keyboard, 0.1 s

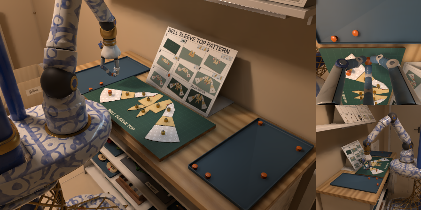R -217 611 1211, 1 100 1, 98 -1 18, 12, tips 0 -14 146, 12 7 146, -12 7 145. Base. Camera 693, 0 55 83, 100 0 0

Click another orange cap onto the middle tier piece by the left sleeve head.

> d16 f1 s23 x12
